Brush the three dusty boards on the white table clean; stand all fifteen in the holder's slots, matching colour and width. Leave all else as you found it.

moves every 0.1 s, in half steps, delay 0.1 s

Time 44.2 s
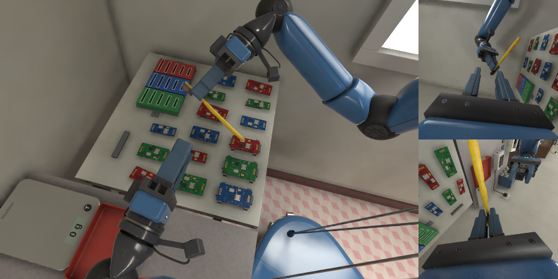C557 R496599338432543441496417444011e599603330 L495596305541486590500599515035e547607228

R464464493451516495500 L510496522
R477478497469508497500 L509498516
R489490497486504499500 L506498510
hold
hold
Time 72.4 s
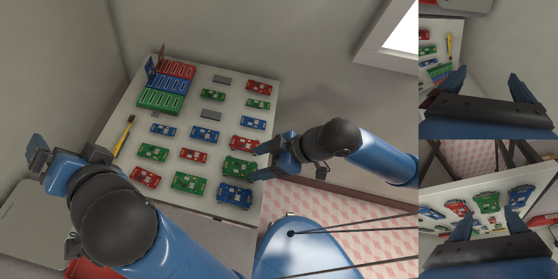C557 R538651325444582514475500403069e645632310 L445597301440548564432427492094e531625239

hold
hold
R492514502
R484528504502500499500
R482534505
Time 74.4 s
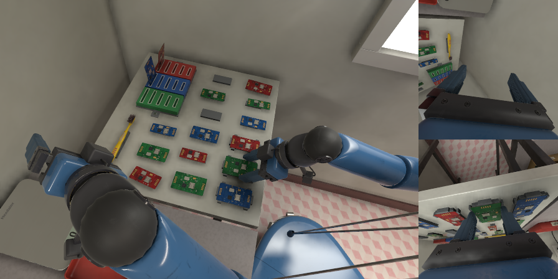C557 R533659326444582515475500403055e643633310 L445597301440548564432427492094e531625239

R497466504497504502500
R484460513489516504500
R469462526480532509500
R445462545466552517500
R426464560453568522500
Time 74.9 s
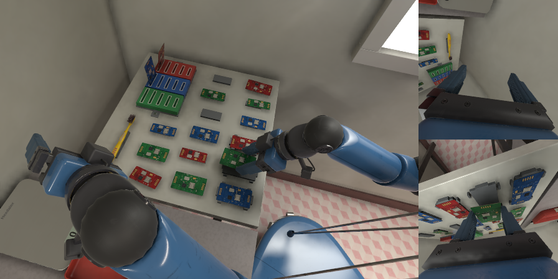C557 R530652329443581515463491408055e637634310 L445597301440548564432427492094e531625239

R417464569444576527500
R416466572440578529500
R416468572439580530500
R415470570436578529500
R414472571434576530500
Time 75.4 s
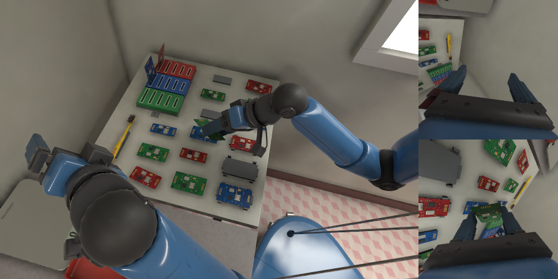C557 R508642347436575516425442470055e614634316 L445597301440548564432427492094e531625239

R414476571432574531500
R414480571432572531500
R414482571430572530500
R415484570428570531500
R415488570428568531500
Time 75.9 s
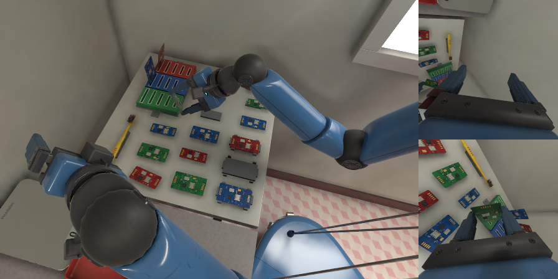C557 R483636367428567518455435561055e593627326 L445597301440548564432427492094e531625239

R417492569426566532500
R420496565428562531500
R433504553441548526500
R453512540458534519500
R475520521476520511500
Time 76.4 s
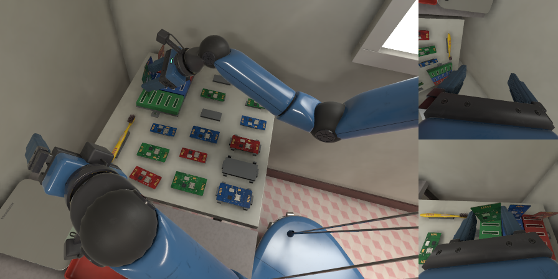C557 R461635385422559520515487598055e577616338 L445597301440548564432427492094e531625239

R491522505491508505500
R499516498497502502500
R501508497
hold
R499502498
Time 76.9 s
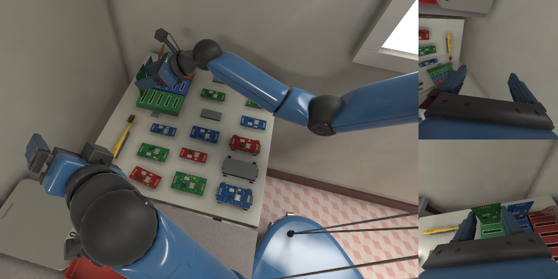C557 R458639388421557520525500597055e575614339 L445597301440548564432427492094e531625239

hold
hold
R501512497
R499524498
R499530498
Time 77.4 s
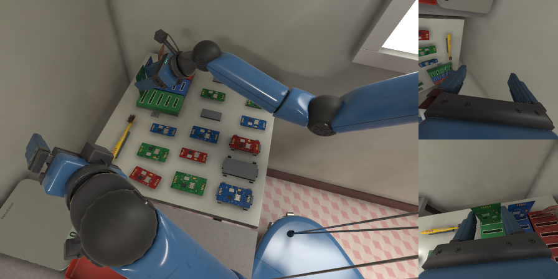C557 R458640388421558520525500597055e575614339 L445597301440548564432427492094e531625239

R500526500
R500518500
R500508500500500500510
R502502499500500500509
R502500499
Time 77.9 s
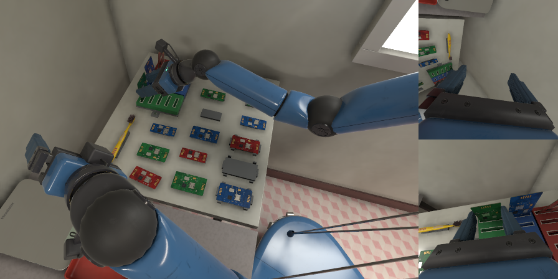C557 R458646388421557520525500597055e575614339 L445597301440548564432427492094e531625239

hold
hold
hold
hold
hold
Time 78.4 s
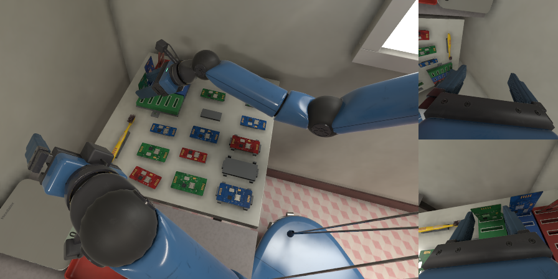C557 R458646388421558520525500597064e575614339 L445597301440548564432427492094e531625239

R518486495
R537474493503498498500
R554476495513490495500
R564484499526480490500
R580496508547464481500
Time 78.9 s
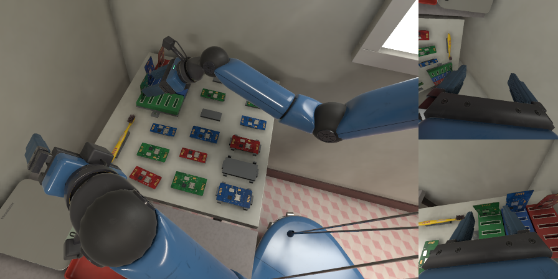C557 R465642387421558520521495598064e581619337 L445597301440548564432427492094e531625239

R593504515563450474500
R604508518570442470500
R611510518576436467500
R614510519575432465500
R614510519573430466500
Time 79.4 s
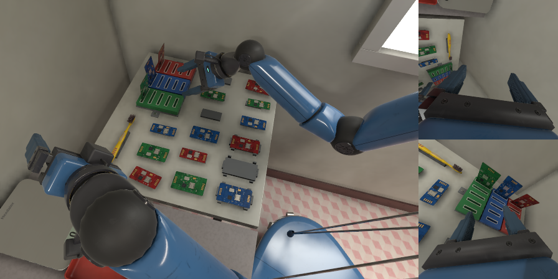C557 R491643391426565520471443577064e596627333 L445597301440548564432427492094e531625239

R612508520571430467500
R612510520570428466500
R612510520568426467500
R614510519566424466500
R612508520564424467500
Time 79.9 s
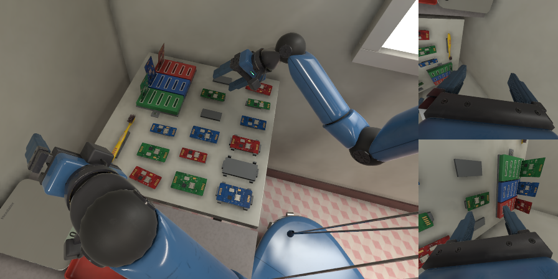C557 R522645396434573520425434493064e610632329 L445597301440548564432427492094e531625239

R609508519560424469500
R606510519558424468500
R604510518556424469500
R583516518545436475500
R556522515530454481500
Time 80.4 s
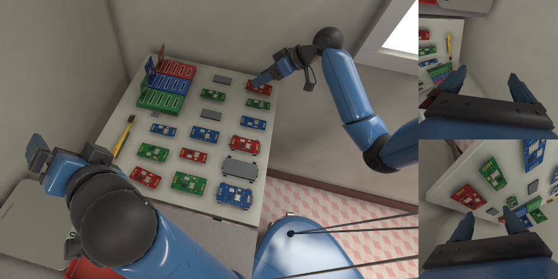C557 R552647401443580519448482417064e619633325 L445597301440548564432427492094e531625239

R528520510517474489500
R507514505506490494500
R499508503503498498500
hold
R500500500500500500500
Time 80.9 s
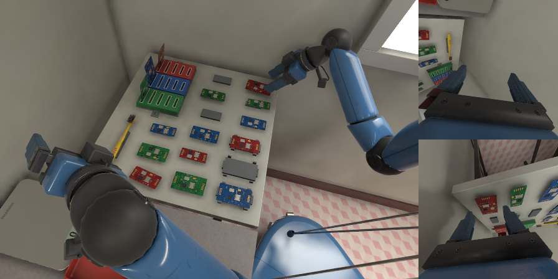C557 R559652403446582519468500405064e620633324 L445597301440548564432427492094e531625239

hold
hold
R495512503
R487526505
R483532507
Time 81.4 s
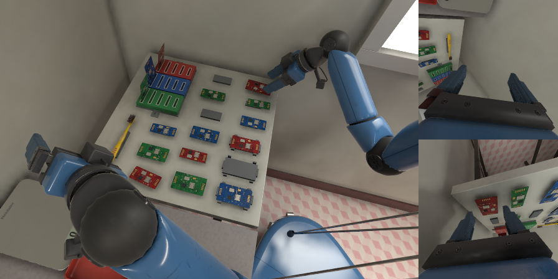C557 R558654404446582519468500405064e620633324 L445597301440548564432427492094e531625239

R483532507500502500500
R489522504
R496510500
hold
R500500500
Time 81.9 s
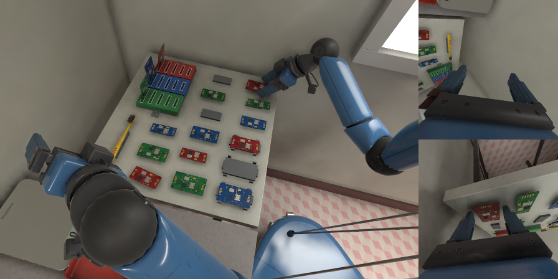C557 R555660405446582519467500406064e620633324 L445597301440548564432427492094e531625239

R500498500500500500479
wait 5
R500500500500500500492
hold
hold
R500482500
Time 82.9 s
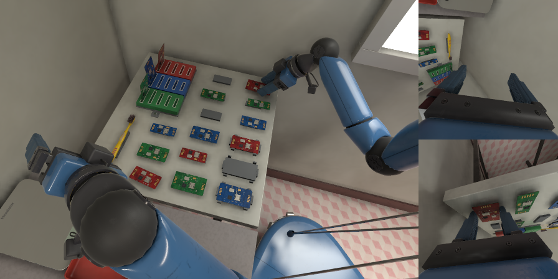C557 R555660405446582519467500406049e620633324 L445597301440548564432427492094e531625239

R497466502497502502500
R482460505490516506500
R465462508479532512500
R441462512465550519500
R420464517453566526500
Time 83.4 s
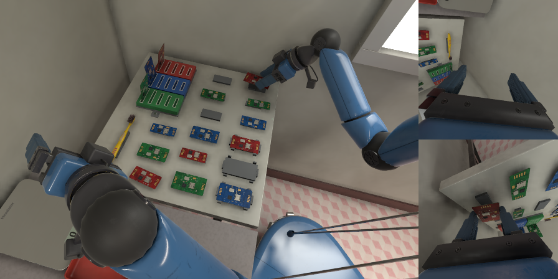C557 R551652406445581519455491411049e617633328 L445597301440548564432427492094e531625239

R408466519444574531500
R406466520441578533500
R406468520438578532500
R406470520436576533500
R406474520434576534500
